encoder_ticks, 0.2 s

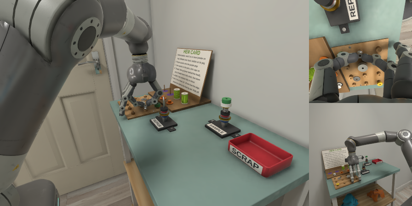R joints 26 36 79 92 -66 99 -137, 526 244 35, 0 0 -100, -95 30 0, 7, tips 0 -17 159, 30 96 175, 0 13 160, -30 95 176. Torso joints 488. Base. Camera 293 -341 300, 40 84 -38, 89 -46 -8
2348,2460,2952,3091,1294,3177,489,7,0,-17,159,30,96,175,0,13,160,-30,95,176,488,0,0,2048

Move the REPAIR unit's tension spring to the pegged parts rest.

2348,2460,2952,3091,1294,3176,489,0,0,-16,158,30,95,176,0,11,160,-30,95,176,488,0,0,2048
